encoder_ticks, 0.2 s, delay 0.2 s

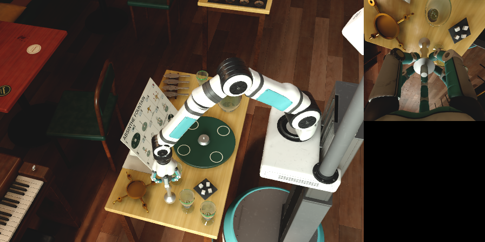R joints -25 43 101 0 35 -122, 548 231 230, 0 0 -100, -84 55 0, 42, tips 0 -30 146, 28 -9 146, 17 23 146, -17 23 146, -28 -9 146. Torso joints 853. Base. Camera 204 952 1609, 21 -59 -78, -96 -27 -5
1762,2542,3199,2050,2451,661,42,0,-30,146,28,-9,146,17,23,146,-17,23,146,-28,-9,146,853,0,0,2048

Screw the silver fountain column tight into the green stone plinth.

1773,2440,3229,2049,2523,644,27,0,-19,141,12,-4,139,8,11,140,-8,11,140,-13,-4,140,853,0,0,2048
